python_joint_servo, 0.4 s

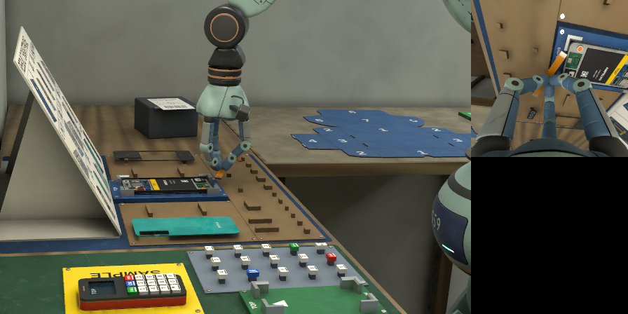R joints 12 29 105 2 38 1, 462 -101 43, 0 0 -100, 97 -24 0, 1, tips 0 -9 144, 6 4 144, -8 4 144. Torso joints 274. Base. Camera 622 1274 435, -13 -96 -26, -99 12 6
arm.servo_j([0.205, 0.510, 1.828, 0.038, 0.672, 0.013])
arm.gripper.move(0.001)
arm.move_thumb(0.000, -0.009, 0.144)
arm.move_index(0.006, 0.004, 0.144)
arm.move_middle(-0.008, 0.004, 0.144)
torso.move(0.274)
base.move(0.000, 0.000, 0.000)

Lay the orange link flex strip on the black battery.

arm.servo_j([0.149, 0.598, 1.649, 0.027, 0.766, 0.745])
arm.gripper.move(0.000)
arm.move_thumb(0.000, -0.007, 0.143)
arm.move_index(0.004, 0.002, 0.143)
arm.move_middle(-0.005, 0.003, 0.143)
